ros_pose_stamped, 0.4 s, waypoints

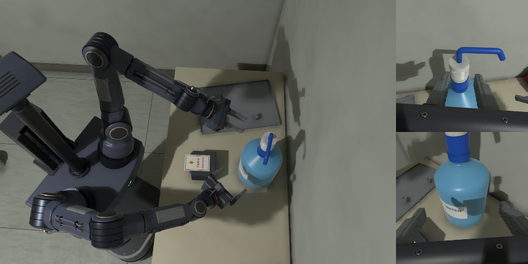R 557 246 269, 25 85 -47, 96 -28 0, 110. L 505 387 461, 84 26 -47, 26 -96 -7, 36. Base. Camera 667 -158 1565, -23 36 -90, 86 51 -2
right_pose: {position: {x: 0.5575, y: 0.2463, z: 0.2695}, orientation: {x: -0.687, y: -0.512, z: -0.412, w: 0.310}}
right_gripper: {position: 0.1100}
left_pose: {position: {x: 0.5047, y: 0.3866, z: 0.4608}, orientation: {x: -0.853, y: -0.093, z: -0.505, w: 0.096}}
left_gripper: {position: 0.0360}
base: {forward: 0.0000, left: 0.0000, turn_left: 0.000}

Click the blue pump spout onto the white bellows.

finished: true
